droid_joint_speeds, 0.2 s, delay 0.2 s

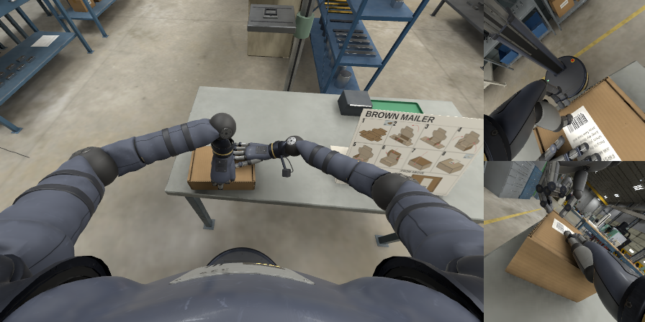R joints 43 27 -74 67 122 -40 -89, 507 -12 827, 5 38 -92, 7 92 38, 30, tips 56 104 74, 27 143 97, 4 154 101, -18 145 97, -40 123 85. L joints 55 23 -77 95 73 -100 -112, 420 78 907, 33 3 -94, 94 -6 33, 18, tips 15 -30 125, 24 -63 125, 6 -63 125, -10 -40 66, -21 -39 60. Torso joints 806. Base. Head 0 59. Camera 115 0 1502, 52 0 -85, 0 -100 0

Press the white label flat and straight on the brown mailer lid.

[0.11, 0.14, -0.04, 0.28, -0.10, 0.03, 0.27, 0.82, 0.000, 0.000, 0.000, 0.000, 0.000, 0.000, 0.000, 0.000, 0.000, 0.000, 0.000, 0.000, 0.000, 0.000, 0.000, -0.08, 0.42, 0.21, 0.38, -0.04, 0.07, 0.71, 0.48, 0.000, 0.000, 0.000, 0.000, 0.000, -0.005, 0.000, 0.000, 0.000, 0.000, 0.000, 0.000, 0.000, 0.000, 0.000, 0.000, 0.000, 0.000, 0.00, 0.00, 0.00]
